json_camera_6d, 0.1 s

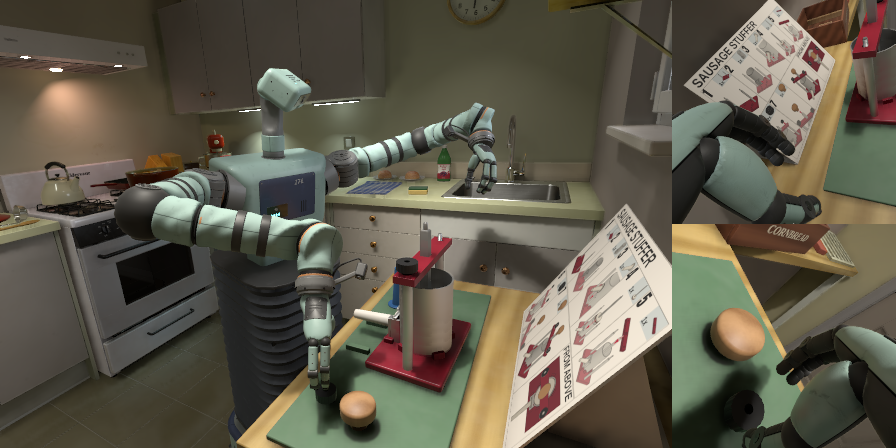R -19 229 576, 6 96 28, -8 28 -96, 52, tips 13 7 104, 18 71 105, 3 72 105. L 352 -93 920, -27 95 18, -27 -25 93, 39, tips 13 -13 104, 18 -65 106, 4 -65 105. Base. Camera 448, -6 -96 -28
{"right": {"position": [-0.019, 0.229, 0.576], "rotation": [0.995, -0.036, -0.092, -0.078, 0.283, -0.956], "gripper": 0.052, "thumb": [0.013, 0.007, 0.104], "index": [0.018, 0.071, 0.105], "middle": [0.003, 0.072, 0.105]}, "left": {"position": [0.352, -0.093, 0.920], "rotation": [-0.924, -0.204, -0.324, -0.269, -0.254, 0.929], "gripper": 0.039, "thumb": [0.013, -0.013, 0.104], "index": [0.018, -0.065, 0.106], "middle": [0.004, -0.065, 0.105]}, "base": [0.000, 0.000, 0.000]}

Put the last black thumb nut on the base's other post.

{"right": {"position": [-0.018, 0.251, 0.583], "rotation": [0.995, -0.036, -0.091, -0.078, 0.282, -0.956], "gripper": 0.052, "thumb": [0.013, 0.007, 0.104], "index": [0.017, 0.071, 0.105], "middle": [0.004, 0.071, 0.105]}, "left": {"position": [0.352, -0.093, 0.920], "rotation": [-0.924, -0.205, -0.324, -0.269, -0.254, 0.929], "gripper": 0.040, "thumb": [0.013, -0.013, 0.104], "index": [0.018, -0.066, 0.106], "middle": [0.004, -0.066, 0.105]}, "base": [0.000, 0.000, -0.001]}
